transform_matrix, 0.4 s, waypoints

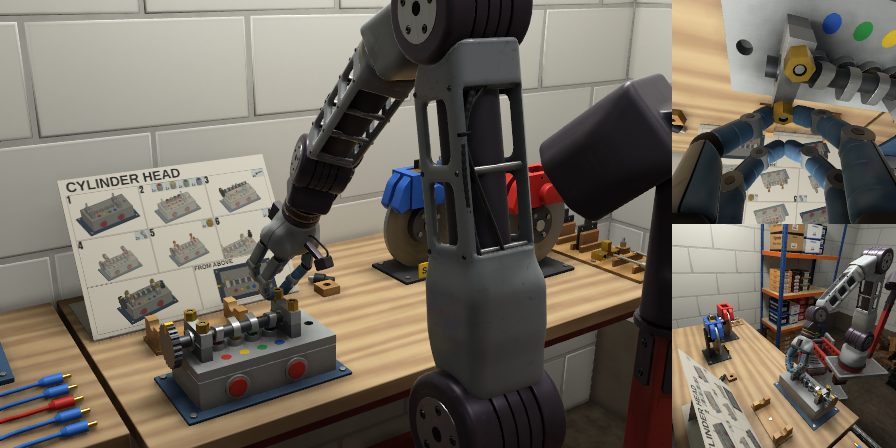R 530 -457 140, 30 -39 -87, 78 62 -1, 12, tips 19 -14 146, 18 14 146, -18 6 146, -18 -5 146. Base. Camera 550 650 591, -11 -95 -30, -99 12 -1
matrix: -0.541 0.785 0.302 0.530 0.681 0.620 -0.390 -0.457 -0.493 -0.005 -0.870 0.140; gripper: 0.012; thumb: 0.019 -0.014 0.146; index: 0.018 0.014 0.146; middle: -0.018 0.006 0.146; ring: -0.018 -0.005 0.146
base: 0.000 0.000 0.000

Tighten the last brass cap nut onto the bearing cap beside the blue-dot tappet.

matrix: -0.312 0.933 0.181 0.527 0.812 0.360 -0.459 -0.459 -0.493 0.004 -0.870 0.139; gripper: 0.000; thumb: 0.019 0.019 0.125; index: 0.018 -0.032 0.113; middle: -0.018 -0.036 0.111; ring: -0.018 0.037 0.111
